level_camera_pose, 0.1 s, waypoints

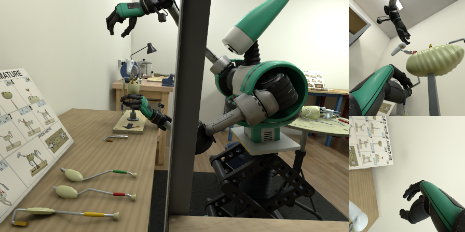R -226 -73 919, -47 73 50, -83 -19 -52, 30, tips 15 25 125, 24 69 125, 6 69 126, -10 40 66, -21 39 59. L -214 211 980, -100 -3 -3, -5 87 50, 1, tips 14 -38 124, 23 -53 126, 6 -54 125, -11 -43 56, -22 -42 51. Base. Camera 1190, 2 26 96, 100 -7 0
R444482480453573550417481448030t500500500i500500500m500500500r500500500l500500500 L447553495400497497495587550001t500500500i500500500m500500500r500500500l500500500 B500500500

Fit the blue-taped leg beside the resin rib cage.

R443482480453573550416481448030i501499501m500499500r500500499 L446554495400498498497587549000t502488496i499506498m500506497r501501500
